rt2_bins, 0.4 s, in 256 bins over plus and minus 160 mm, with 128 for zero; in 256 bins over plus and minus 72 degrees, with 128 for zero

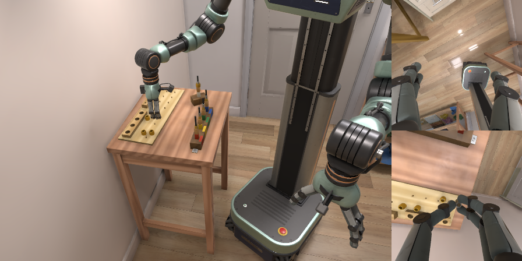R 438 -383 153, 5 4 -100, 71 71 6, 1, tips 0 -10 145, 12 10 146, -12 7 147. L 524 334 253, 0 0 -100, 0 -100 0, 126, tips 0 75 145, 12 -74 147, -12 -74 147. Base. Camera 972 410 850, -52 -56 -65, -69 72 -6

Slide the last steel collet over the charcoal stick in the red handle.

0 88 185 152 128 128 142 255 128 128 128 128 128 128 128 128 128 128 128 128 128 128 128 0 128 128 128 128 128 128 128 128 128 128 128 128
